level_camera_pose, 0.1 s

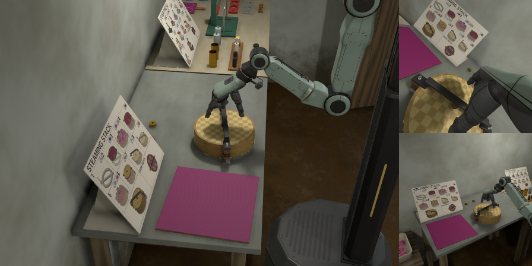R 93 1080 1571, -1 100 0, -100 -1 -5, 80, tips 20 -11 148, 21 124 149, 7 52 95, -13 48 80. Base. Camera 1214, 0 60 80, 100 0 0
R523770643499600500400499495080t500500500i500500500m500500500r500500500 B500500500

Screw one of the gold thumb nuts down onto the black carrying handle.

R523770643499600500400499495082t500497500i498501499m501500495r500500499
